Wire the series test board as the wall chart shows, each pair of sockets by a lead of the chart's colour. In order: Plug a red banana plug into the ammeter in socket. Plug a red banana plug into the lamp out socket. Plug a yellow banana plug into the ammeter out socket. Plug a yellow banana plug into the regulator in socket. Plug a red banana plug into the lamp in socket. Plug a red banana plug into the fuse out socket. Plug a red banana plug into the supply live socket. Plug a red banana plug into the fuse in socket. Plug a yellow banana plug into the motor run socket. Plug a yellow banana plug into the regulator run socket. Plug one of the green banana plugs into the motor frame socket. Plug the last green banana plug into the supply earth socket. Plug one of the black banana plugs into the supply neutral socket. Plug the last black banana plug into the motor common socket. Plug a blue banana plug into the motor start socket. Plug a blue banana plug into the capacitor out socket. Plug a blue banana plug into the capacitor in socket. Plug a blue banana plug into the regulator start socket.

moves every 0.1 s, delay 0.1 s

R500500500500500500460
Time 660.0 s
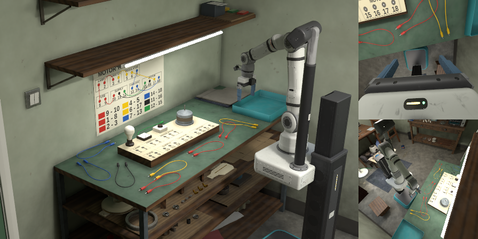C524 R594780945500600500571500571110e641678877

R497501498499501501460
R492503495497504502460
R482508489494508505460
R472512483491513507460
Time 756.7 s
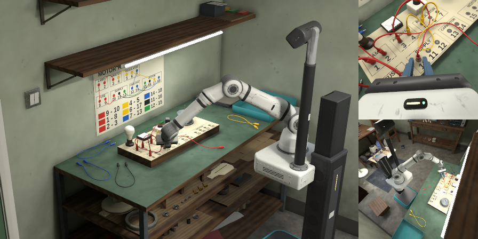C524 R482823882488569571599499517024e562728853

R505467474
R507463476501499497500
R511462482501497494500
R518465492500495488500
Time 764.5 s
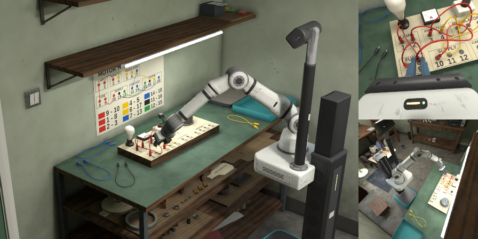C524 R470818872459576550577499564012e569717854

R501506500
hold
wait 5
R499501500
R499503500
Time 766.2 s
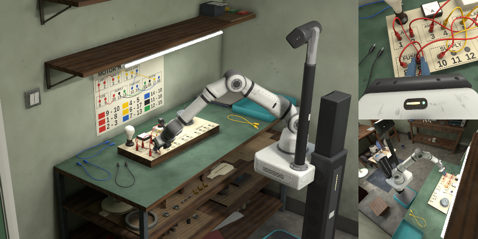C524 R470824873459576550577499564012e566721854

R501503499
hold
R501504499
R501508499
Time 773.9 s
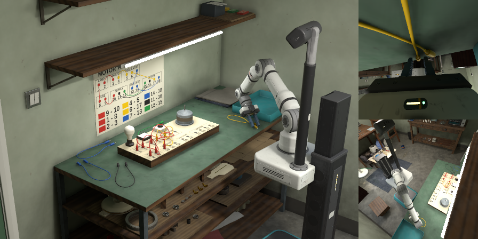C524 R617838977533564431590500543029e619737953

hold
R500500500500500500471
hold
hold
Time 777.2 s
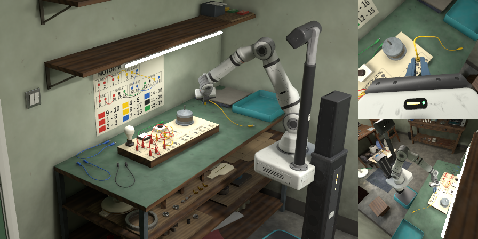C524 R537792951503575566599491505012e604689884

R504555507499504506500
R503549504498503504500
R502538502499502502500
R501529501
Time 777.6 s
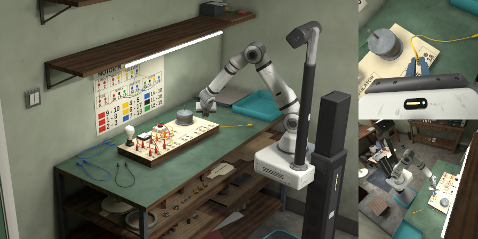C524 R538813954501577564600499500012e594696890

R501519500
R501512499
R501505500
hold
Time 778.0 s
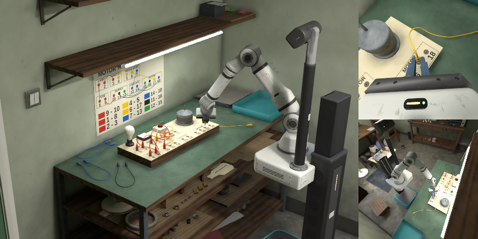C524 R539820954501576564600499500012e589701893

R500500500
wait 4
R500501500
R499503500
R499505500
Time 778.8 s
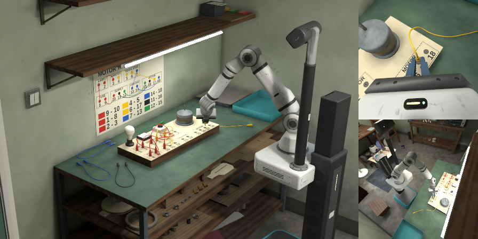C524 R539821954501576564600499500012e589701893

R500506500
R500506500
R500505500
R500505500
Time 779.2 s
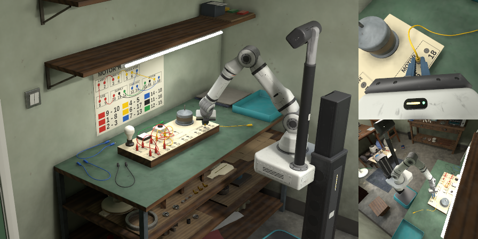C524 R538823954501576564600499500012e587703894

R501505499
R500505500
hold
hold
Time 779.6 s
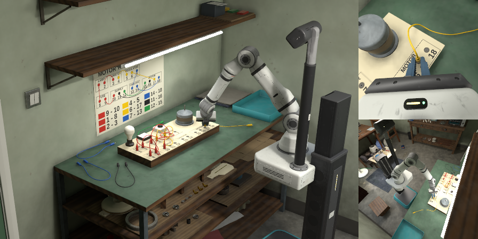C524 R538824954501576565600500500012e587703894

R500508500
R500513500
R500513500
R500513500
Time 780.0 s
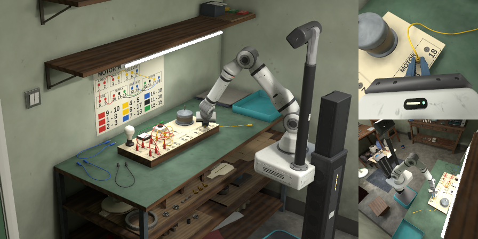C524 R538826954501576565600500499012e585704894

hold
hold
R500505500
R500502500
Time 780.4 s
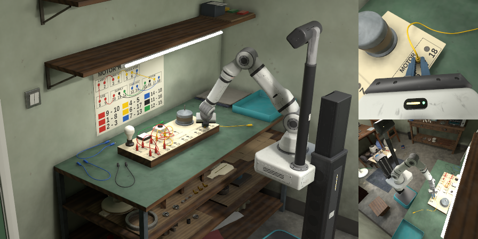C524 R538827954501575566600500499012e585705895

R500500500
R500498499
hold
hold
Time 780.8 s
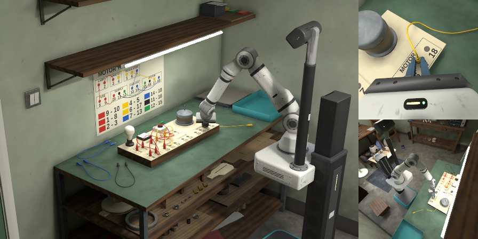C524 R538827954501576565600499500012e585705895

hold
R500499499500500500512
hold
hold
R500500500
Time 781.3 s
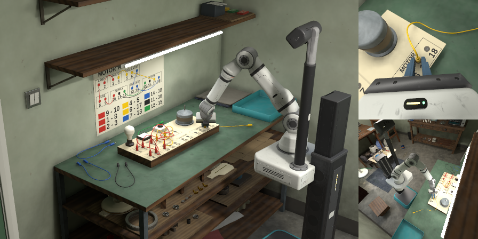C524 R538827954501576564600499500020e585705895

hold
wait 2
R500497497
R500492494
R500485489
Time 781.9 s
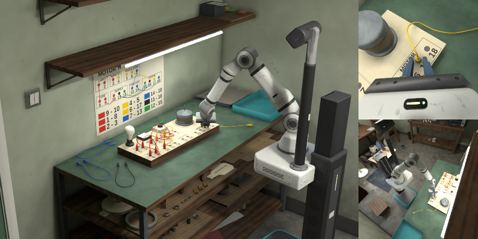C524 R538827954501576564600499500024e586704894

R500479484500500500504
R500471478
R500464476500500499500
R504461479500498497500
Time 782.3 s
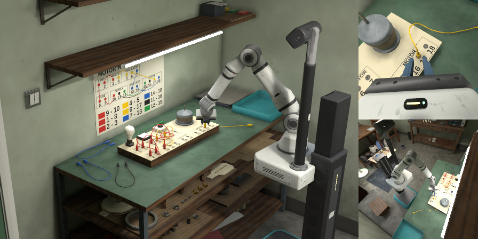C524 R538818947501576564600499500026e590699889

R508463486500496493500
R516468497499493487500
R524475506498490482500
R533485517497487476500
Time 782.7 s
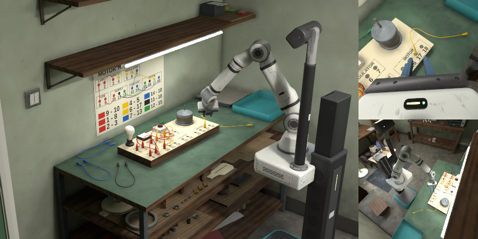C524 R542803941504576565599490505028e600691883

R539493524495484471500
R541500528492483467500
R543505529490483466500
R543509528487483466500
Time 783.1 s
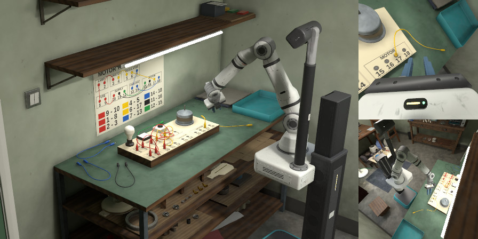C524 R554799948518576563588460524028e605689886

R543510528485483467500
R543511527482483469500
R543511527479484470500
R543512526477485471500
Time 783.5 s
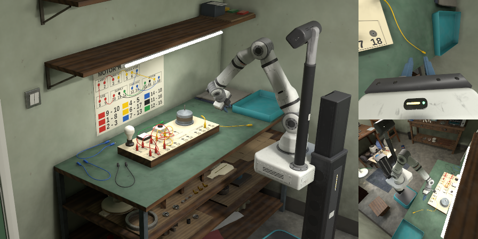C524 R574803962541573554547432556028e604693895

R542514526475485473500
R541516525473485475500
R540517525471486477500
R537520523470486480500
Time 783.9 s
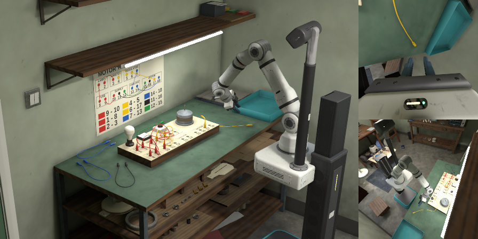C524 R589808971558571541512443581028e602699908

R534524521470488483500
R529527517475490487500
R522530513480492490500
R514528508486494494500
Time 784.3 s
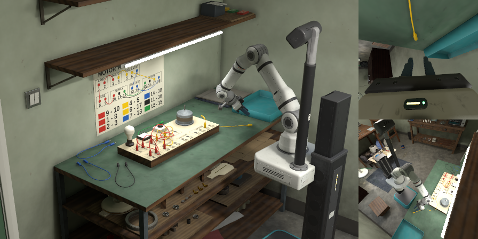C524 R605818982572566522483486597028e602709922

R508525505492496497500
R504518502
R501512500
R500506500500500500500
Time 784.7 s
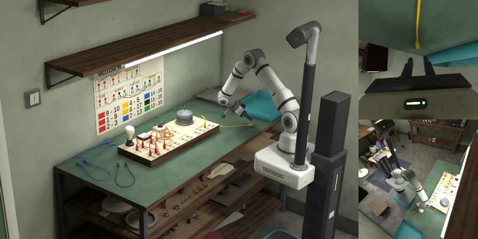C524 R609829984575564518476501597028e600717930

hold
R500500500
hold
hold
hold
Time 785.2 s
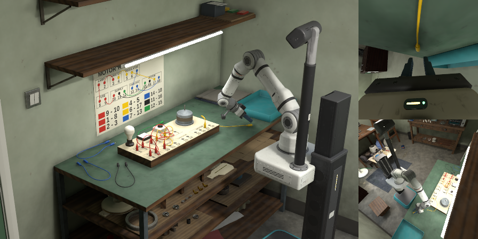C524 R609830984575564518476501597028e599718930

hold
R500503500
R500506500
R500510500
R499512501501500501500
R500514500
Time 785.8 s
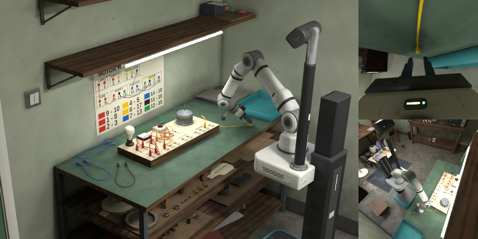C524 R609833984575564518476501597028e599719931

R500513500
R500510500
R500506500
hold
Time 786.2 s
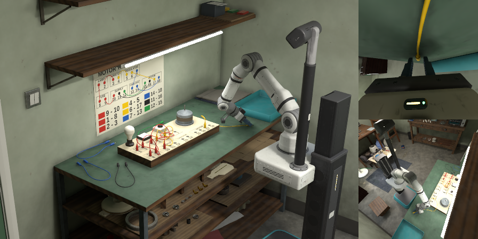C524 R609837985574565518476500597028e597722933

hold
R500500500500500500472
hold
hold
R500499500
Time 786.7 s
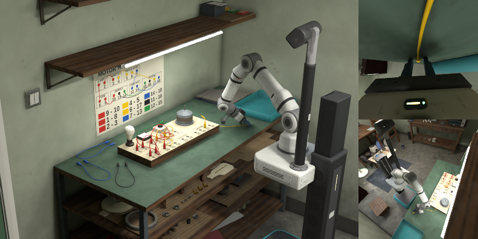C524 R609839984574565518476500597025e597723933

hold
hold
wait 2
R500495500
R500490500
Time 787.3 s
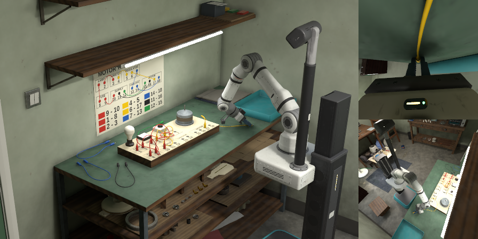C524 R609838985574565518476500597012e597723933

R499481499
R497473499501500500500
R490465497505500503500
R481462494509500506500
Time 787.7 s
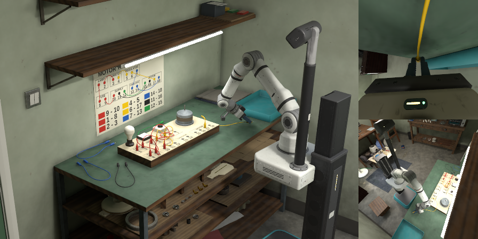C524 R609833984574565518476500597012e599718930

R468461491514501510500
R457464488517501514500
R446467486520502519500
R439470483522503523500
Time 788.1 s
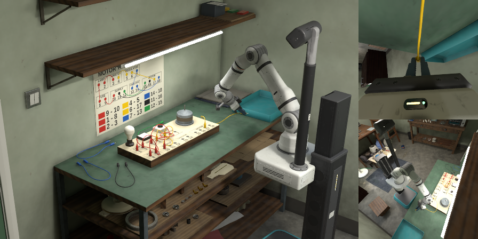C524 R596816981565570530478479595012e601706918

R435471482522505526500
R434472481519506528500
R434475479516506530500
R434479477513506531500
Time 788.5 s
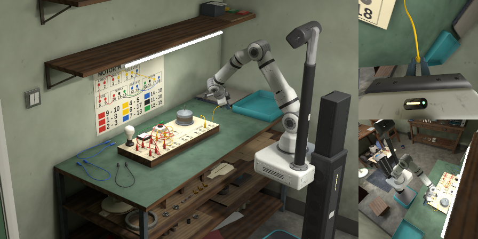C524 R571804973541577549498447585012e601697902

R433484473510506531500
R433488471507507530500
R433493468504507529500
R433497466501507529500
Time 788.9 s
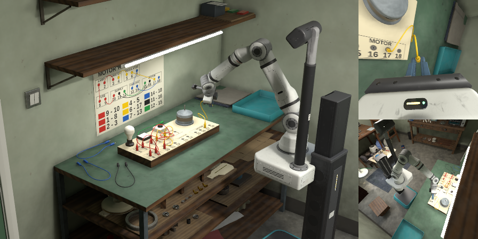C524 R544797962512580559530441575012e601693892

R433499465498507529500
R433499464496507529500
R434500464494508529500
R436501465493508527500
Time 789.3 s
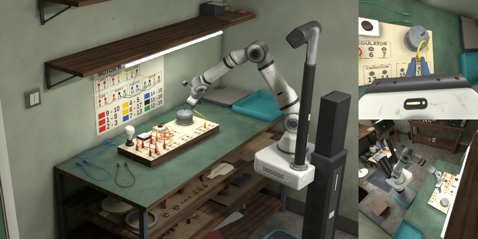C524 R517796947486580558559460570012e596694886

R444506470493507524500
R454512475493506519500
R467521482494504514500
R478528489496503509500
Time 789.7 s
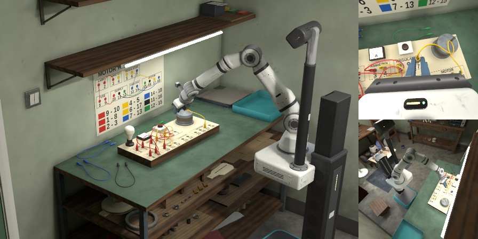C524 R494798934465578552575490565012e588699883

R489536495498501505500
R496538498499500502500
R500535499
R501528500
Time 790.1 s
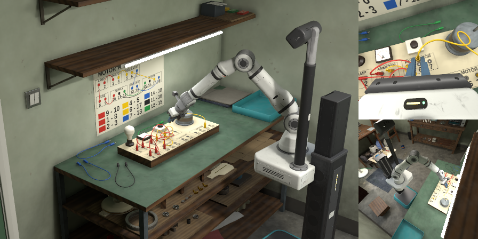C524 R488809931460576550577499564012e580706884

R500519500499500500500
R500512500
R500505500
R501502500
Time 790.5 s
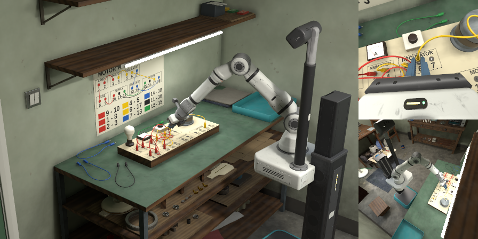C524 R488820931460577549577500564012e576710885

hold
hold
R500500500
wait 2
R500502500
R499504500
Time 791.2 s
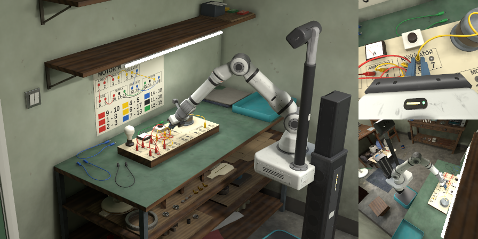C524 R488821931460577549577500564012e576710885

R499506501
R499506500
R500506500
R500506500
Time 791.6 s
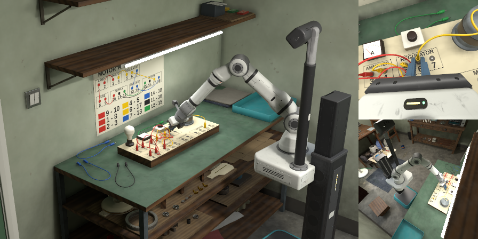C524 R488823931460577550577499564012e575712885

R500506500
R500507500
R500507500
hold
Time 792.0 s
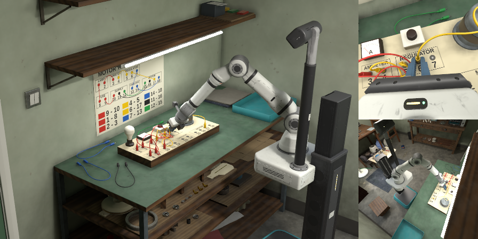C524 R488825931459577550577500564012e574713886

R500502500500499500500
hold
hold
R500506500
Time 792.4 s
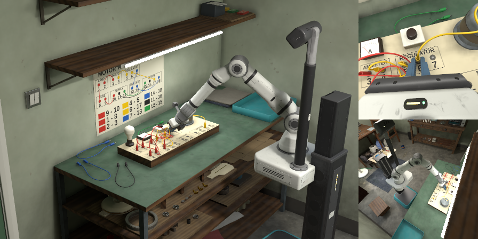C524 R488825931459577549577500564012e574713886

R500511500
R500514500
R500514501
R500511501
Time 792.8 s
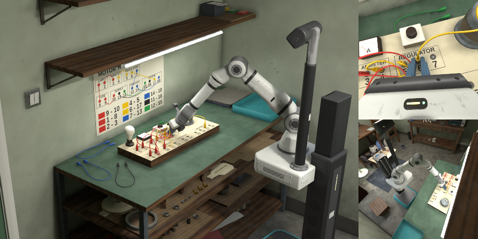C524 R488827931458576550577500564012e573714886

hold
R500506500
R500503500
R500500500
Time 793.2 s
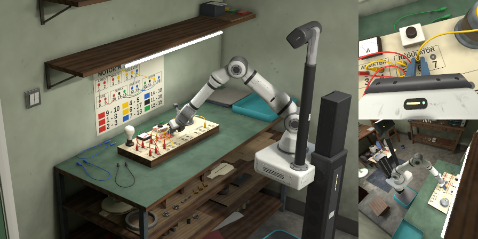C524 R488827931458576550577500564012e573714886

R500499500
hold
hold
hold
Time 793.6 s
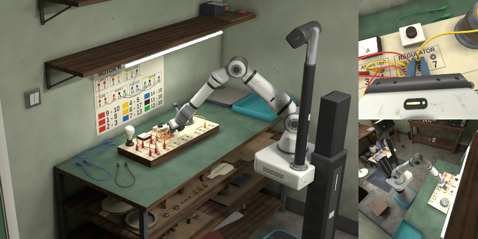C524 R488827931459577549577500564012e573714886

hold
R500498500
hold
hold
hold
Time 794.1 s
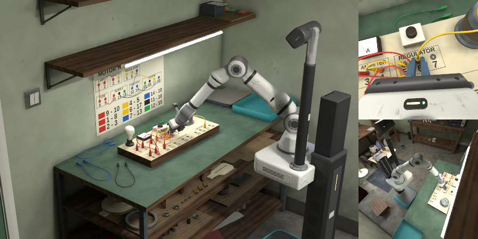C524 R488827931459577549577500564012e573714886

R500499500500500500512
hold
hold
hold
hold
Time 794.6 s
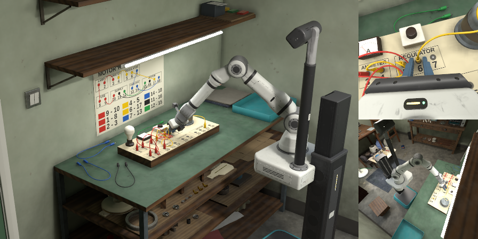C524 R488827931459577549577500564024e573714886

hold
hold
hold
R500501500
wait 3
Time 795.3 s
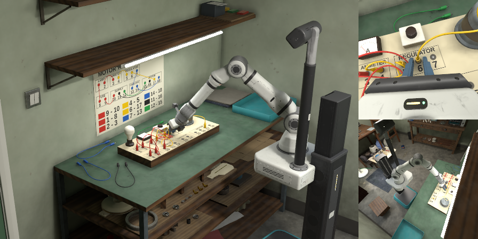C524 R488827931459577549577500564024e573714886

R502496497
R504492495
R507485490
R510478487500500500505
R514469482
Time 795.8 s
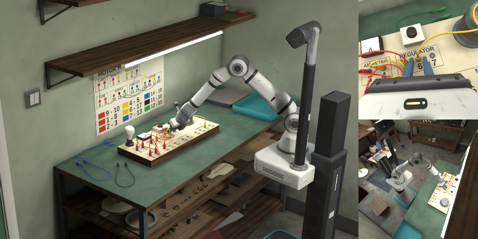C524 R489824929459577549577500564024e575711885

R517462479
R521460474500500498500
R525462470500498495500
R530468465499496492500
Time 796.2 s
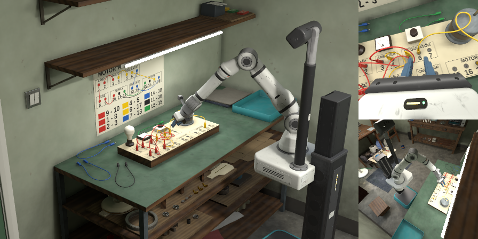C524 R496810920459577549577499564029e586700879

R535474459498494490500
R541483451496492486500
R546490445494490484500
R549494442492488483500
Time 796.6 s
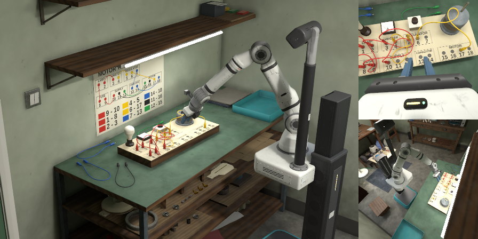C524 R510799904467583544570491570029e600689871

R550495441491487483500
R549495440490485483500
R549496439488484484500
R548495440486483485500
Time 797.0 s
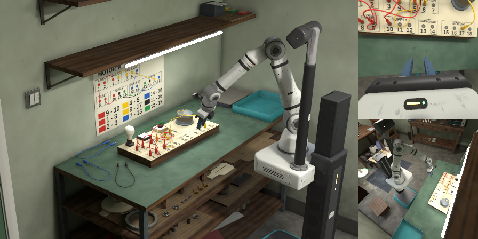C524 R531796881480593530553485583029e615683865

R547495443486483487500
R540495451486484489500
R533496460488487491500
R522497472491491493500
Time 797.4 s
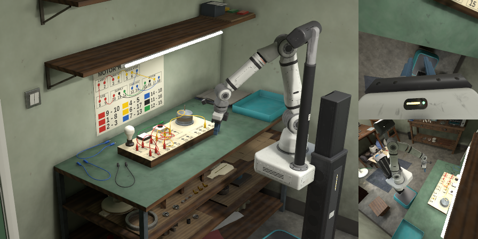C524 R548794860492599512533491594029e627679863

R515499481494494495500
R507500491
R502500497498499499500
hold
